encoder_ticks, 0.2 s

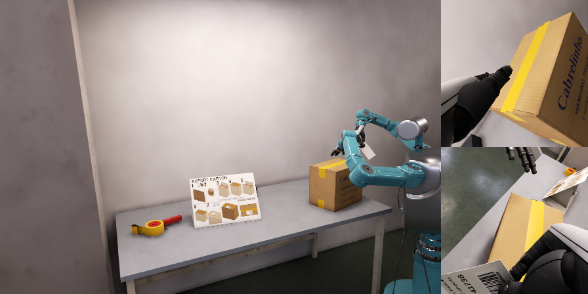R joints 134 42 -89 84 131 -92 -5, 465 -171 1150, -34 -7 -94, 44 87 -22, 0, tips 16 41 124, 17 50 125, 6 45 62. L joints 117 64 -66 117 103 -78 9, 468 215 1108, 11 -2 -99, -66 74 -8, 30, tips 55 -104 75, 27 -144 97, 4 -153 102. Torso joints 205. Base. Camera -192 1938 1607, 67 -71 -21, -73 -68 -5
3578,2525,1032,3002,3543,997,1989,0,16,41,124,17,50,125,6,45,62,3376,2777,1292,3377,3216,1162,2150,30,55,-104,75,27,-144,97,4,-153,102,205,0,0,2048

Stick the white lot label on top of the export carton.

3586,2513,1014,2993,3555,1003,2091,0,22,67,111,22,25,112,6,45,62,3372,2774,1294,3367,3225,1166,2130,29,55,-104,75,27,-144,96,4,-153,102,205,0,0,2048
